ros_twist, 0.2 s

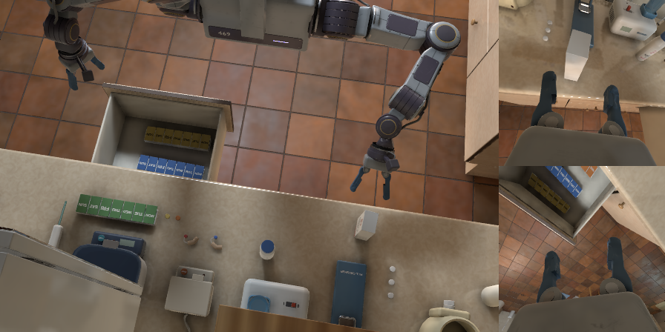R 302 -403 467, 10 2 -99, 83 -55 7, 72. L 449 369 341, 84 -7 -54, -9 -100 0, 72. Base. Camera 857 136 1602, -32 -7 -95, -17 98 -1

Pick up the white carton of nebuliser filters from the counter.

right_twist: {linear: {x: 0.000, y: 0.000, z: 0.000}, angular: {x: 0.00, y: 0.00, z: 0.00}}
right_gripper: {position: 0.072}
left_twist: {linear: {x: 0.072, y: 0.013, z: -0.070}, angular: {x: 0.00, y: 0.00, z: 0.00}}
left_gripper: {position: 0.072}
cmd_vel: {linear: {x: 0.000, y: 0.000}, angular: {z: 0.00}}
